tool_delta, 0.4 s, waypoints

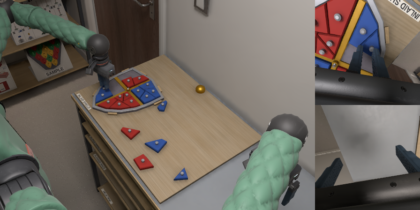R 286 812 522, 0 100 0, -59 0 81, 110. L -243 1015 1165, 0 100 0, -77 0 64, 20. Base. Camera 1084, -1 70 71, 100 1 0

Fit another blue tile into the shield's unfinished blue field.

R499499501500500500500 L532359495500500466505 B500500500
